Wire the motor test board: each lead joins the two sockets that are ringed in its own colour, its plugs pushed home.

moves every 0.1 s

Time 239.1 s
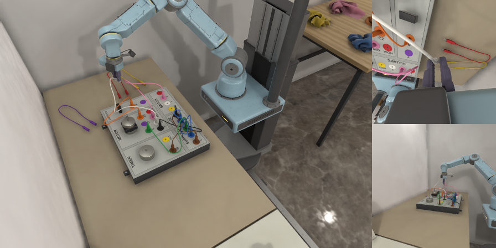C548 R416690491495600495416498554011e480624543

R516478497494517504500e524479507
R520481496494517504500e527478505
R523484495495518505500e529478503
R525488494495518505500
R526491494495518505500
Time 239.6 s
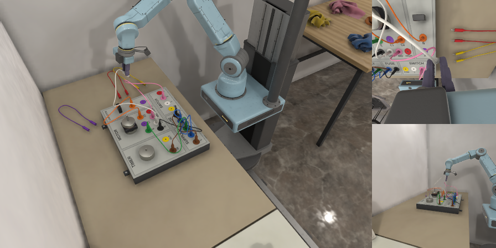C548 R428682489483598489439499579011e495613546

R527494494496518505500
R528496494496518506500
R528498494497517506500
R528499494497517506500
R528501493497518506500
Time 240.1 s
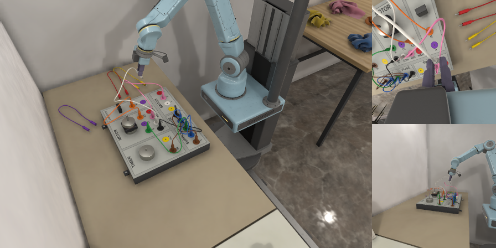C548 R443681485468594490468499595011e515601539

R529503493498518506500
R528505493499518506500
R527507494499518507500
R525510494499517507500
R524513494500516506500
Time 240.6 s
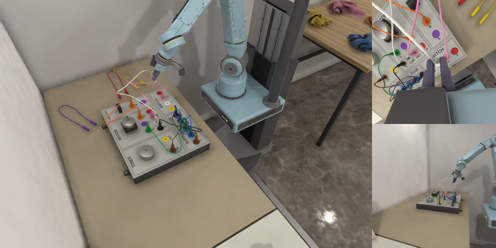C548 R458685482455589501501499600011e534595525

R520518495500517505500
R516521496501517506500
R513524497501516506500
R512525497501517506500e466508494
R510527497502518507500
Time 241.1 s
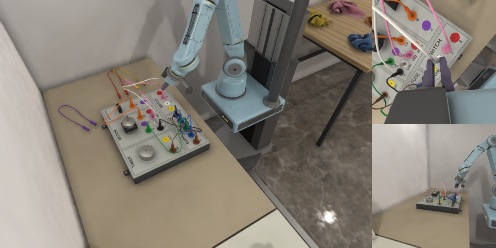C548 R466697480448583518532499595010e525597522

R507528498502518507500
R505524498502516506500
R502517499502512504500
R501511500501507502500
R501506500501503501500
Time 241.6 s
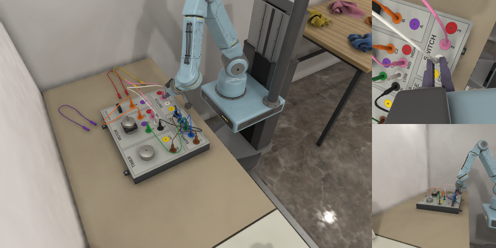C548 R468707479446578532552500585010e508604513

hold
R500501500
hold
hold
hold
R500503500500500501500
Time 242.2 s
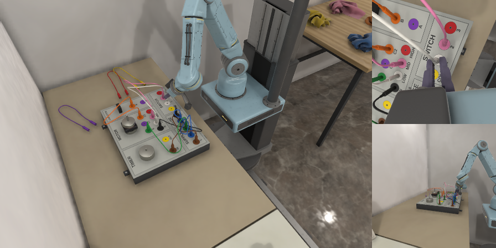C548 R468707479446578533552500585010e507604512

R500506501501500501500
R500507501501500501500
R500506501
R500506500
R500506500
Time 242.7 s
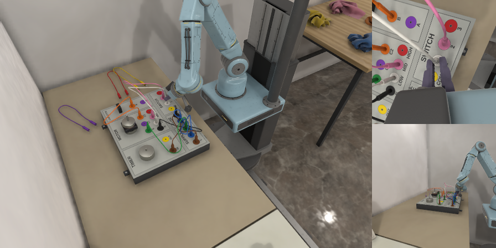C548 R468711480445577534552500585010e504606510

R500504500
hold
hold
hold
R500507500
R500513500
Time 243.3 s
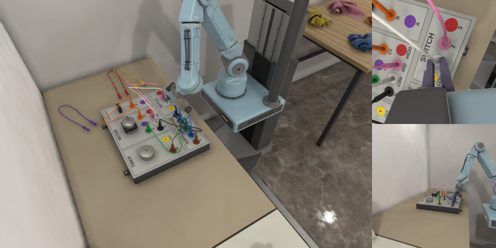C548 R468712480445576534552500585010e503607510

R500513500499500499500
R499510500
R499506500
R499503500500500498500
R499502500
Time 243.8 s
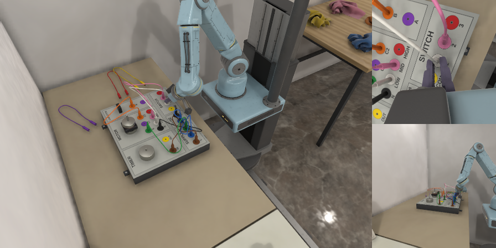C548 R468714480445576534553500585011e501608508

hold
hold
R499502500499500499510
R499502500499500500509
hold
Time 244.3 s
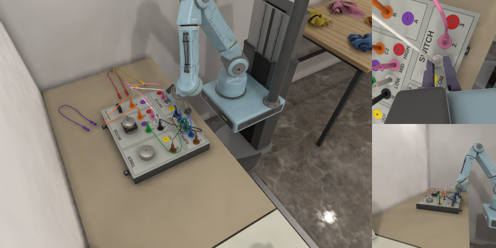C548 R468714480445577534553500585021e501609509

hold
hold
hold
R503494498
R505486495500500499500e510494506
R504473490
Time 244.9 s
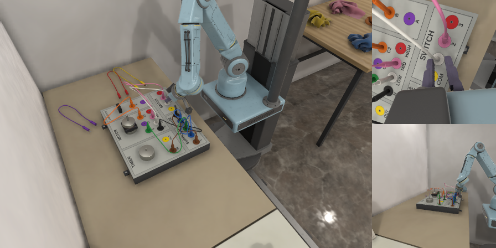C548 R469712479446577534553500585020e503607510

R500462488498500498500
R489458489497500496500
R475461492497501494500
R462471491496501494500
R455481490496501495500e479508508
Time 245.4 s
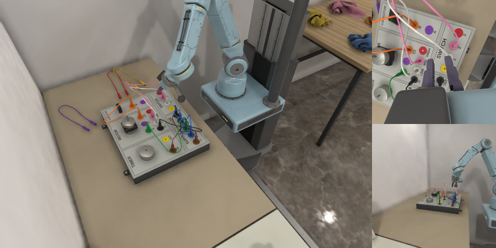C548 R460692473453583530553500585020e513602517

R451490490497501495500
R449494490496501494500
R450496490496501495500
R449498490496501495500
R450500489496500495500e462526496
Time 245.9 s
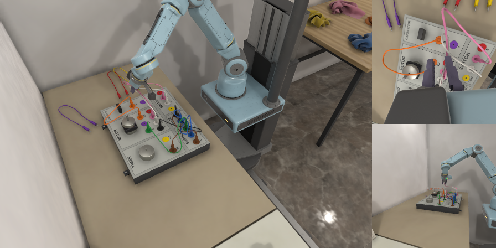C548 R433688467463589525555500583020e495611516

R449501489496500495500e462529494
R449503490496501495500e464531490
R450504489496501495500e466534486
R451506490497501495500e468537483
R454509490497501496500e470539480
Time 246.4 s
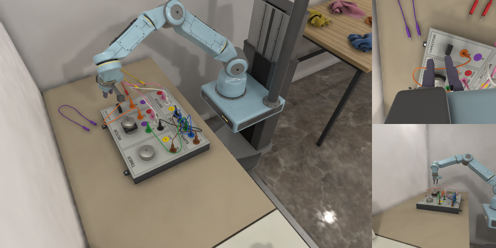C548 R406689462473595519556500583020e475629510

R459515491496501496500
R462521492496501496500
R468529493497500496500
R475539494496500495500
R484541497496501496500
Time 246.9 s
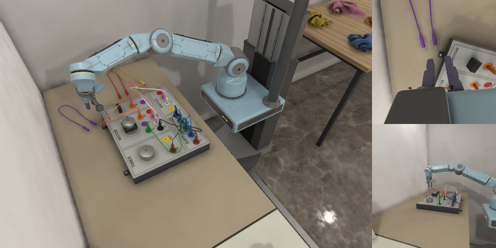C548 R387703457483598512557500582020e462653499

R492532499497501497500
R498518499
R500510500499500499500
R500504500
hold
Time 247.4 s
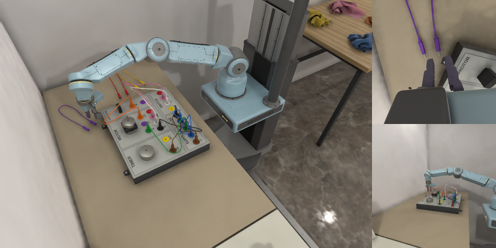C548 R385713457486599509558501582020e459660498

hold
hold
R496503503
R493507505
R494514504501501500500
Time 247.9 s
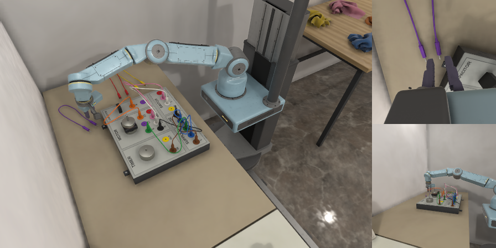C548 R383716458486599509558500582020e459662498

R497518502
R498521500
R499522500
R500520500
R501516500e496508506
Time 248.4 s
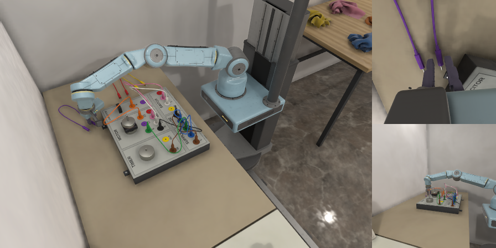C548 R383726458486598510558500581020e457667498

R501511500e497506505
R500507500
R500502500
hold
hold
R500500500500500500480
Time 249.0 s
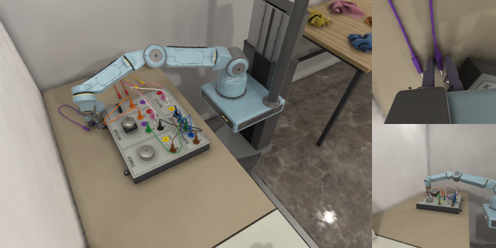C548 R383729459486598510558500581020e456669499

hold
hold
hold
hold
hold
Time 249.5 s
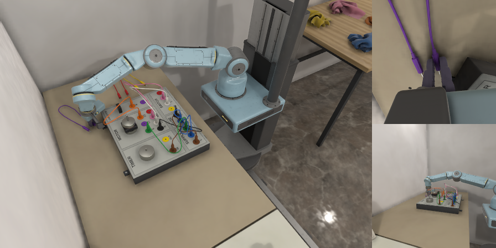C548 R383729459486598510558500581011e456669499

hold
hold
R501493501
R503485502
R507471506
R512461512
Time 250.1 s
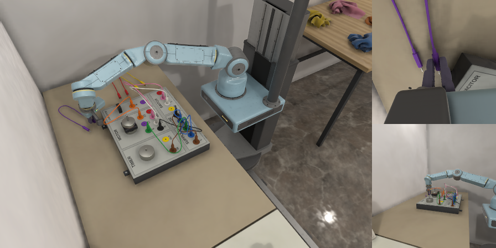C548 R384723459486598510558500581011e457663501

R519458519
R526465524
R532475529e517456542
R535485533
R537493535499500499500
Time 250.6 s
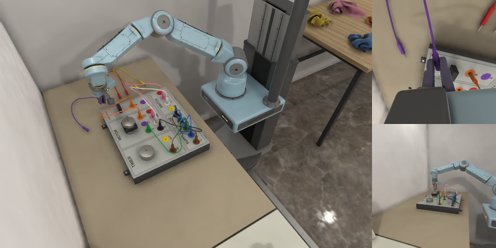C548 R398706474485598511558500581011e466639520

R539497535
R538502536
R537507535e523478532
R535515532e519484529
R532524530e514490524
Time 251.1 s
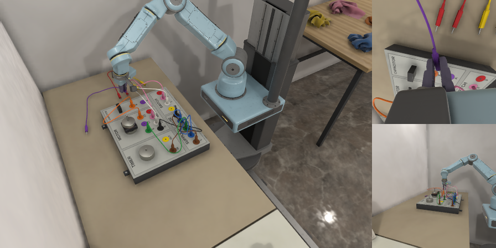C548 R419709493486598510558500581011e479625539

R525535523e504499517
R519542517e495508511
R512537510
R507525506
R503513503
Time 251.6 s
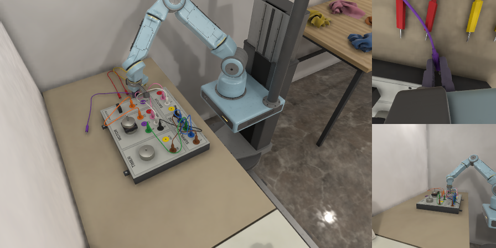C548 R428727501486598510558500581011e478627544

R501507501500500500512
hold
R500501500
hold
R500499500
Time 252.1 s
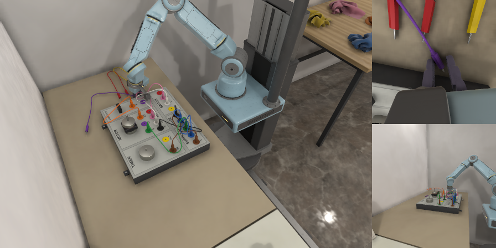C548 R428729501486598510558500581023e477628544

R500491500
R500482500
R503477498
R506476496
R506483496
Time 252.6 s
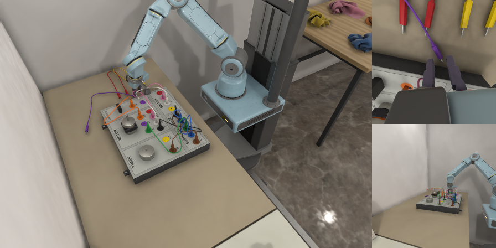C548 R429720500486598510558500581023e482622544

R503492498
hold
R500499499
hold
hold
hold
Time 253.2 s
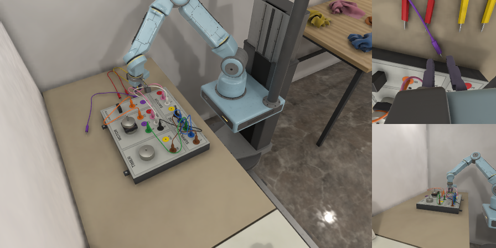C548 R430718500486598510558500581023e483621544

R499500500498499497500e496506509
R498500500495498493500
R496502502492498489500
R494502501491497486500
R494502502490496485500
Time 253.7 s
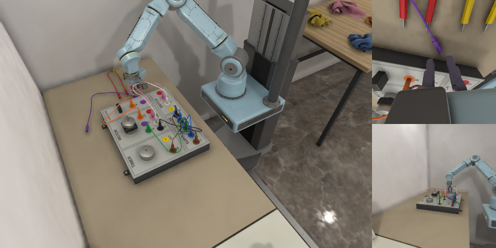C548 R429718500501600500555500583023e479628551

R494502502490496484500
R495502501490496484500
R495502500490496484500
R495502501490496484500e482530509
R494503502491497484500e482530505
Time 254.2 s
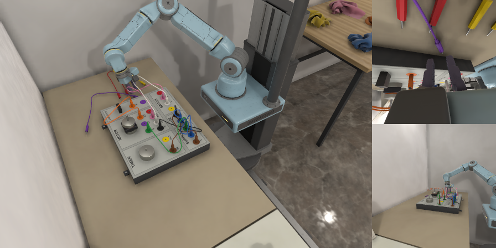C548 R426719500531593483549500587023e469642557

R495504502491497483500e482530500
R494503502491496483500e482531497
R492501504491496482500
R490499506490497479500
R489497508489498476500
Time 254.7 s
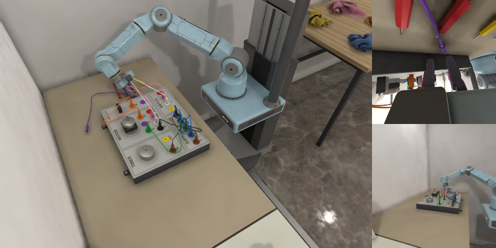C548 R426722498554581476541499591023e461655554

R487496510488498474500
R479498513487498479500
R497502502500500501500 B501500500
R496507505503501505500
hold
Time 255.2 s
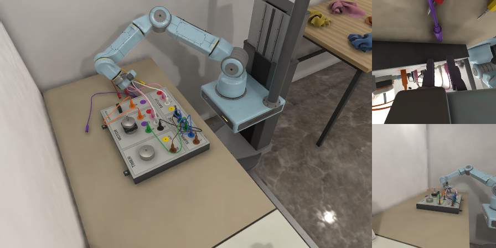C548 R430720498561577480538494592023e461654552

hold
R504498499
hold
hold
hold
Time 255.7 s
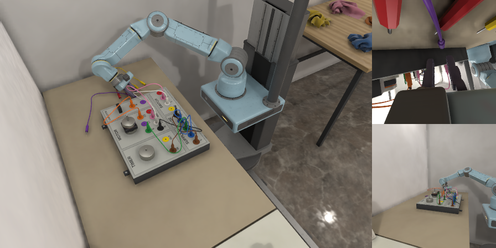C548 R428721498567570476537496593023e459659551

hold
hold
hold
hold
hold
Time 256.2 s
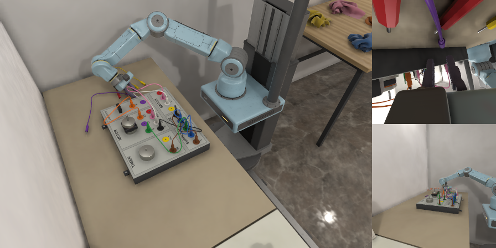C548 R429721497568569476537496593023e459659551

hold
hold
hold
R500500501
R498502506499499501500
R497505510498497502500e500505507
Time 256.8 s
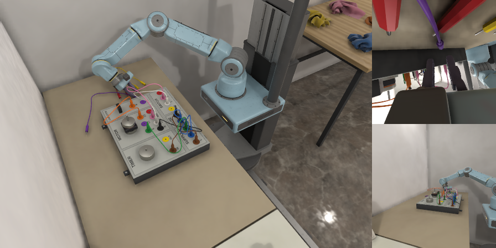C548 R428722499567570476536497593023e459659552

R499510508498496503500
R501514504498496503500
R502512500
R501508500
R501504500
